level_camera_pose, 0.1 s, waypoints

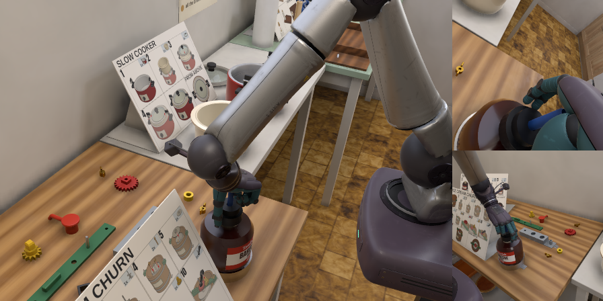R 54 640 718, 0 100 0, 55 0 84, 69, tips 15 4 124, 24 88 125, 6 89 125, -10 39 65, -21 39 59. Base. Camera 795, 4 56 83, 100 -7 0
R514660430500600500555500584069t500500500i500500500m500500500r500500500l500500500 B500500500

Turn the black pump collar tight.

R514660429500600500496500600070i501500500m500501500l500500499
